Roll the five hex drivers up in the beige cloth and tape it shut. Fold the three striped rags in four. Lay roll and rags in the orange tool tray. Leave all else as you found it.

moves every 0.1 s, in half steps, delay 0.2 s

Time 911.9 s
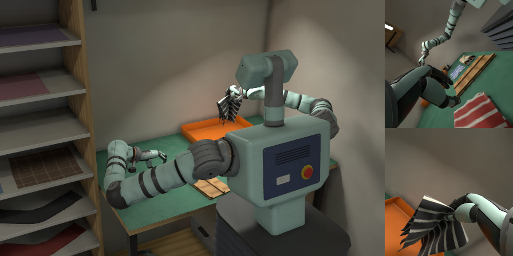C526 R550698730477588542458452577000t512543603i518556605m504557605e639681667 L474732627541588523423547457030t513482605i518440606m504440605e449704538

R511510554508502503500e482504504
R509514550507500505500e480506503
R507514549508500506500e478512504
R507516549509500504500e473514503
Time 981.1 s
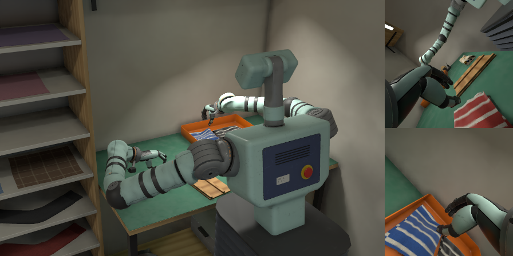C526 R525725726487597520447476581033t513516605i518562605m504562605e613679670 L474732627542588523423548457030t513482605i518440606m504440605e449704538

R512486476491496496500
hold
R504496498498500499500
hold
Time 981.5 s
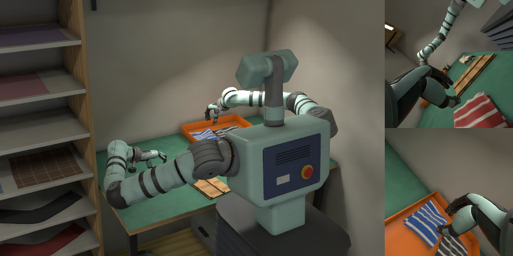C526 R528722719491599512443485581033t513516605i518562605m504562605e616675671 L474732627542588523423548457030t513482605i518440606m504440605e449704538

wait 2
R501496498
R500498500
R500498500
hold
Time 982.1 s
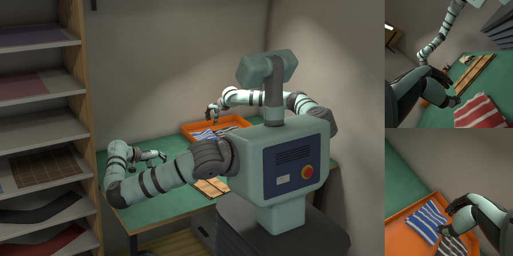C526 R528722719492599511443486581033t513516605i518562605m504562605e616675671 L474732627542588523423548457030t513482605i518440606m504440605e449704538

hold
R496496488500494500500i500501500m500501500 L502494494500498500500
R492498477500488500500 L502492487499496502500
R486498461498480499500 L503488478499494502500
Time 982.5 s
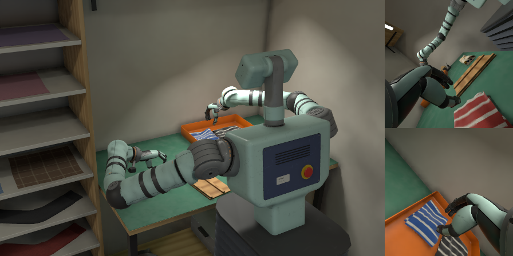C526 R528722719492599511441486580033t513516605i518562605m504562605e616675671 L474732627541588523423548457030t513482605i518440606m504440605e449704538

R479498446497470498500 L505484472499490502500
R475498438497466498500 L503482468498488503500
R473498437497466498500 L504482466498488503500
R473498437497464498500 L504482466498488503500
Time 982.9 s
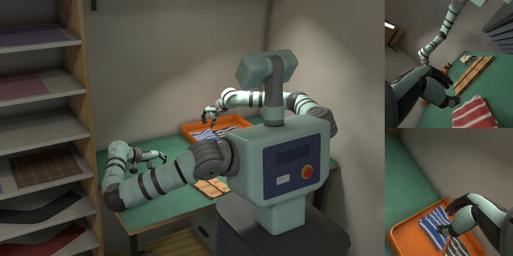C526 R523722708491599508426488566033t513517605i518563605m504563605e616676671 L474729621538589525426545451030t513482605i518440606m504440605e448701529

R473498437497464498500 L503482468498490503500
R473500437497464498500 L503482468499490502500
R473500437498464499500 L504482466499488502500
R473500437500466497500 L504484466498488503500
